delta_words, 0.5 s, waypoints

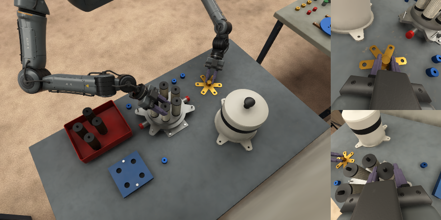R -6 828 461, 75 64 -19, -25 0 -97, 42. L 235 964 704, -26 57 -78, -95 0 31, 25. Base. Camera 994, -1 88 48, 100 1 0

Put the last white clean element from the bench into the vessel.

R left 1 down 9 near 1 tipaway 0 open 15 L down 1 tipaway 0 close 25 B500500500
